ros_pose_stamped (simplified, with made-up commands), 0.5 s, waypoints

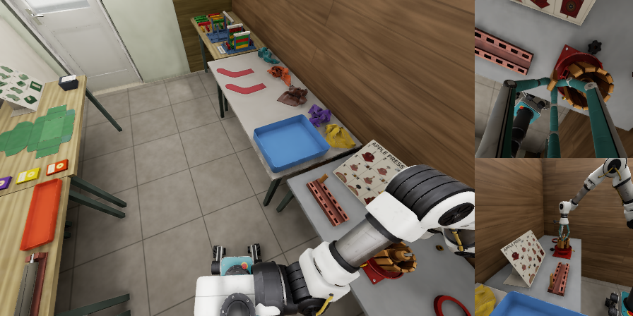R 207 -687 207, 0 0 -100, -97 -25 0, 6, tips 0 -15 199, 5 4 197, -6 4 198. Base. Camera 116 -12 1047, 52 -1 -85, -3 -100 -1
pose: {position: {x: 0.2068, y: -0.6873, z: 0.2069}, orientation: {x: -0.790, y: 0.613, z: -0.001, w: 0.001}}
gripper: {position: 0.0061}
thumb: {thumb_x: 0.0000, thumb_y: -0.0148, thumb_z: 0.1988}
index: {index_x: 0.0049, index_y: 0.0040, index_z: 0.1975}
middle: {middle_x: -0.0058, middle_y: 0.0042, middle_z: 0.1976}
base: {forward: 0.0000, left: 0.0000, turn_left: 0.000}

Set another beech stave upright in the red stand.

pose: {position: {x: 0.1711, y: -0.7095, z: 0.1895}, orientation: {x: -0.819, y: 0.574, z: -0.003, w: -0.003}}
gripper: {position: 0.0000}
thumb: {thumb_x: 0.0000, thumb_y: 0.0004, thumb_z: 0.1936}
index: {index_x: 0.0026, index_y: -0.0056, index_z: 0.1947}
middle: {middle_x: -0.0048, middle_y: -0.0056, middle_z: 0.1955}
base: {forward: 0.0000, left: 0.0008, turn_left: 0.000}
